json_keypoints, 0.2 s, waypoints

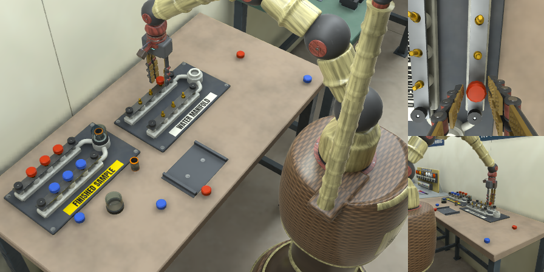R 713 101 970, 0 0 -100, 98 19 0, 40. Base. Camera -358 1042 2297, 44 -48 -76, -74 -67 0
{"arm": {"points": [712.9, 101.3, 1090.3, 683.6, 95.2, 970.3, 742.4, 106.5, 970.3]}, "base": [0.0, 0.0, 0.000]}

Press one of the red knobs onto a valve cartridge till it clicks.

{"arm": {"points": [713.5, 100.2, 1097.4, 684.0, 94.2, 977.5, 742.8, 105.5, 977.4]}, "base": [-0.1, 0.0, 0.000]}
